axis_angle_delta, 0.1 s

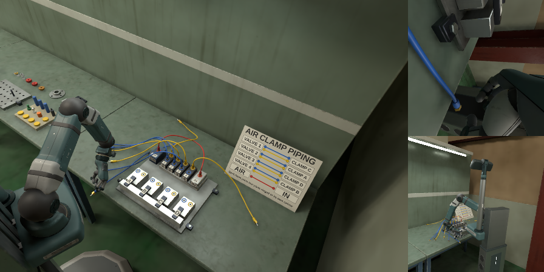R 253 219 35, -69 3 -72, -5 -100 0, 16, tips 17 25 107, 18 68 108, 6 44 74. Base. Camera 164 -644 1156, 48 53 -70, 79 -60 9

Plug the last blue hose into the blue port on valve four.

position: 0.0 0.0 -0.1; rotation: 0.85 -0.49 0.19 1.2; thumb: 0.0 0.1 0.0; index: 0.0 0.0 0.0; middle: 0.0 0.0 -0.1
base: 0.0 0.0 0.0
